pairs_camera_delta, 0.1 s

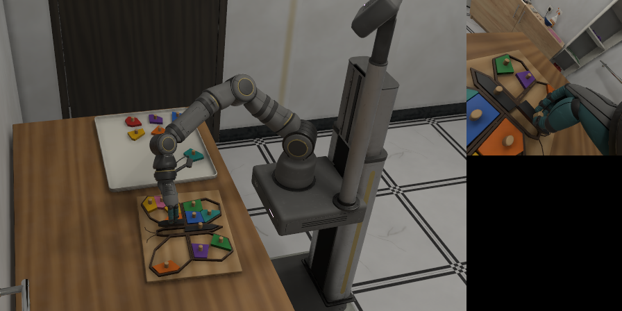R -178 182 1750, -6 81 59, 20 59 -78, 5, tips 13 29 105, 20 47 105, 6 47 105. Base. Camera 2053, 6 -81 -59

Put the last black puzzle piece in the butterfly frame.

position x=-1 y=+11 z=+8 rotation rx=-1.9 ry=-1.6 rz=-0.5 grip=-5 thumb thumb_x=+1 thumb_y=+7 thumb_z=-2 index index_x=-1 index_y=-4 index_z=-2 middle middle_x=+0 middle_y=-4 middle_z=-2 | base forward=+0 left=+0 turn_left=+0.0
